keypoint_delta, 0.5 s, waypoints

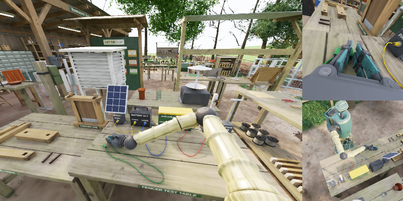R -318 613 561, -82 38 44, 47 -1 88, 13. Head -10 26. Camera 655, 0 44 90, 100 0 0

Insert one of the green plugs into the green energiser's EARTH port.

R582424488539532537533532510 E501500
